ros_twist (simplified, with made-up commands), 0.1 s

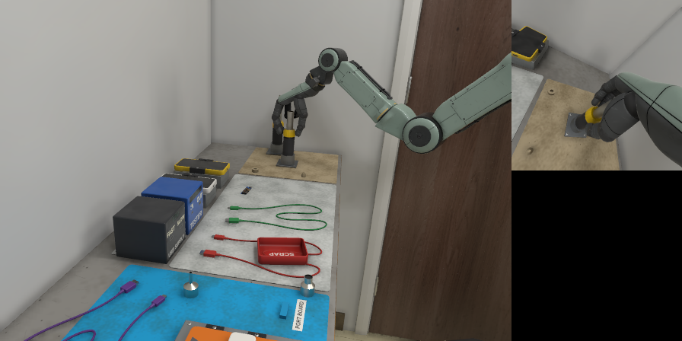R 752 -184 120, -1 1 -100, 98 -22 -1, 43, tips 19 25 148, 30 87 150, 8 87 150, -13 48 79. Camera 408 1090 461, 32 -88 -35, -94 -35 4

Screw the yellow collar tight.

twist: {linear: {x: 0.001, y: -0.005, z: -0.005}, angular: {x: -0.02, y: 0.01, z: 1.62}}
gripper: {position: 0.043}
thumb: {thumb_x: 0.000, thumb_y: 0.000, thumb_z: 0.000}
index: {index_x: 0.000, index_y: 0.000, index_z: 0.000}
middle: {middle_x: 0.000, middle_y: 0.000, middle_z: 0.000}
ring: {ring_x: 0.000, ring_y: 0.000, ring_z: 0.000}
